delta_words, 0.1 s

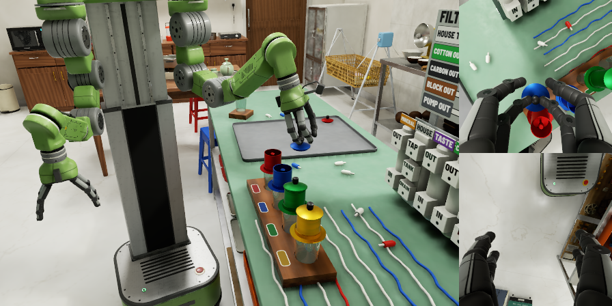R -477 519 798, 0 100 0, 92 0 40, 126, tips 18 -74 147, 18 74 147, -18 74 147, -18 -74 147. L 203 372 891, 31 94 -15, -44 1 -90, 30, tips 19 23 147, 18 -23 147, -18 -12 149, -18 14 149. Base. Camera 579, -2 42 91, 100 4 0

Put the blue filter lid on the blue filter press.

R right 0 tipaway 0 L left 32 up 8 near 45 cw 6 open 1t500500500i500499500m500512496r500489496 B500500500
